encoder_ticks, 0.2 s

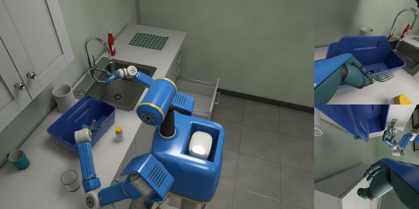R joints 14 55 14 106 -55 41 -1, 612 -331 1404, 82 22 53, 1 92 -40, 33, tips 15 23 124, 21 71 125, 4 71 125. L joints 42 20 -29 108 52 -78 65, 528 -86 1173, -29 -65 -70, -96 22 20, 0, tips 16 -40 125, 16 -57 126, 6 -43 69. Torso joints 775. Base. Camera -134 687 2330, 23 -67 -71, -95 -32 -1
2209,2678,2205,3249,1421,2515,2042,33,15,23,124,21,71,125,4,71,125,2522,2280,1720,3272,2637,1156,2783,0,16,-40,125,16,-57,126,6,-43,69,775,0,0,2048

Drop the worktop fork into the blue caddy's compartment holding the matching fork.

2200,2700,2172,3273,1420,2425,2161,33,15,23,124,21,72,125,4,71,125,2656,2226,1697,3140,2617,1128,2792,0,17,-45,123,17,-50,124,6,-43,69,775,0,0,2048
